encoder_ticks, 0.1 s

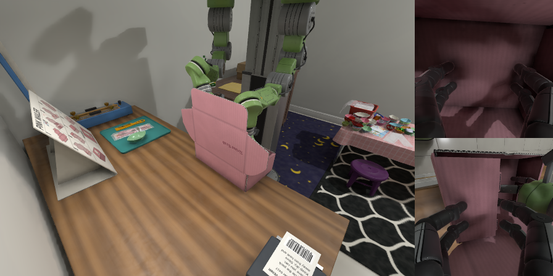R joints -29 -20 76 53 57 -106 -20, 472 124 905, 9 51 -86, 4 86 51, 51, tips 18 -33 146, 18 34 146, -18 34 147, -18 -34 147. L joints 9 -26 73 52 41 -120 -59, 474 258 797, 1 0 -100, 2 100 0, 93, tips 18 54 147, 18 -54 147, -18 -54 147, -18 54 147. Torso joints 695. Base. Camera 964 565 1287, -59 -60 -54, -71 71 -1
1717,1820,2912,2653,2695,837,1816,51,18,-33,146,18,34,146,-18,34,147,-18,-34,147,2154,1748,2884,2636,2520,677,1377,93,18,54,147,18,-54,147,-18,-54,147,-18,54,147,695,0,0,2048

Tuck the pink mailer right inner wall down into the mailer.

1719,1819,2906,2654,2692,843,1810,49,18,-33,147,18,32,146,-18,32,146,-18,-32,147,2152,1755,2869,2631,2511,690,1372,90,18,54,146,18,-52,148,-18,-56,147,-18,54,147,695,0,0,2048
